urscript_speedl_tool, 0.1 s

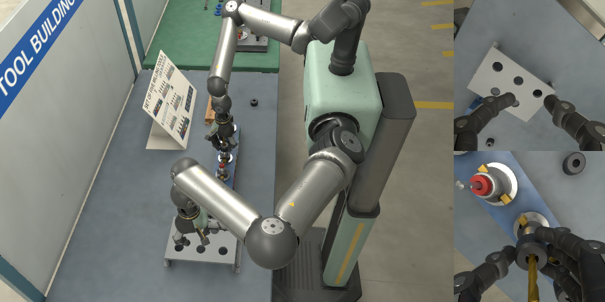R -66 1187 1060, 0 100 -1, -79 1 61, 33, tips 0 -23 145, 23 15 145, 0 27 147, -23 17 145. L -144 1031 556, -1 100 0, -90 -1 -44, 32, tips 0 26 145, 23 -103 129, 0 -24 146, -23 -102 129. Base. Camera 1346, -4 75 66, 100 5 0

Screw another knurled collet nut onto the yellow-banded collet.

speedl(in_tool([-0.001, -0.002, 0.033, 0.01, -0.02, 0.09]), a=5) # right
rq_move(219) # right
set_thumb([0.000, 0.000, 0.000]) # right
set_index([0.000, 0.000, 0.000]) # right
set_middle([0.000, 0.000, 0.000]) # right
set_ring([0.000, 0.000, 0.000]) # right
speedl(in_tool([0.000, 0.000, 0.000, 0.00, 0.00, 0.00]), a=5) # left
rq_move(190) # left
set_thumb([0.000, 0.000, 0.000]) # left
set_index([0.000, 0.000, 0.000]) # left
set_middle([0.000, 0.000, 0.000]) # left
set_ring([0.000, 0.000, 0.000]) # left
set_base([0.000, 0.000, 0.00])
